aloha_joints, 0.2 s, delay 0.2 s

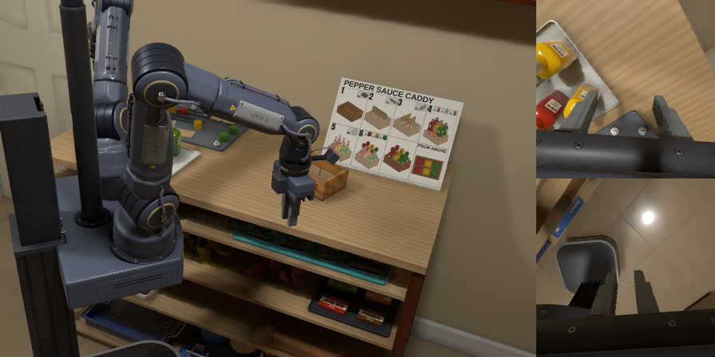R joints -16 0 -28 112 -22 65 -3, 348 -330 242, 0 0 -100, 0 -100 0, 20. L joints 49 20 -41 86 14 59 90, 139 661 160, 0 0 -100, -1 100 0, 66. Torso joints 585. Base. Camera -196 -1255 962, 40 77 -50, 90 -42 7
[0.851, 0.351, -0.707, 1.494, 0.237, 1.028, 1.575, 0.60, -0.284, 0.007, -0.480, 1.947, -0.375, 1.141, -0.049, 0.18, 0.585, 0.000, 0.000, 0.000]

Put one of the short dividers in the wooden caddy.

[0.852, 0.352, -0.707, 1.494, 0.238, 1.028, 1.574, 0.60, -0.284, 0.006, -0.480, 1.948, -0.377, 1.141, -0.048, 0.18, 0.585, -0.028, 0.034, -0.244]
